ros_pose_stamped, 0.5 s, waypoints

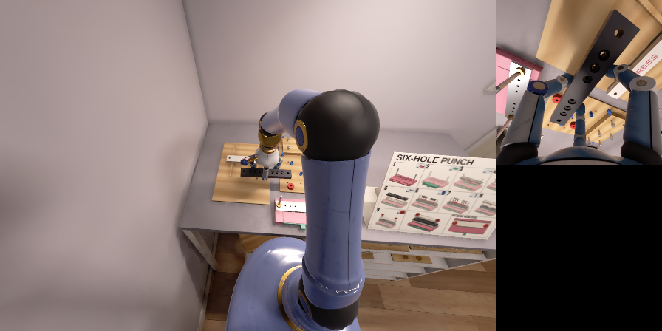R 463 126 93, 2 1 -100, 100 0 2, 63, tips 0 -20 149, 43 24 147, -42 27 147. Base. Head 5 52. Camera 15 157 703, 62 5 -78, 8 -100 0
pose: {position: {x: 0.4628, y: 0.1262, z: 0.0928}, orientation: {x: 0.709, y: 0.705, z: 0.010, w: 0.001}}
gripper: {position: 0.0631}
thumb: {thumb_x: 0.0000, thumb_y: -0.0198, thumb_z: 0.1487}
index: {index_x: 0.0429, index_y: 0.0240, index_z: 0.1470}
middle: {middle_x: -0.0418, middle_y: 0.0269, middle_z: 0.1465}
base: {forward: 0.0000, left: 0.0000, turn_left: 0.000}
head: {pan: 0.079, tilt: 0.902}

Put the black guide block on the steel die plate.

pose: {position: {x: 0.3853, y: 0.0255, z: 0.1279}, orientation: {x: 0.707, y: 0.707, z: 0.011, w: 0.005}}
gripper: {position: 0.0476}
thumb: {thumb_x: 0.0000, thumb_y: 0.0005, thumb_z: 0.1376}
index: {index_x: 0.0417, index_y: 0.0185, index_z: 0.1459}
middle: {middle_x: -0.0410, middle_y: 0.0139, middle_z: 0.1457}
base: {forward: 0.0000, left: 0.0001, turn_left: 0.000}
head: {pan: 0.079, tilt: 0.900}
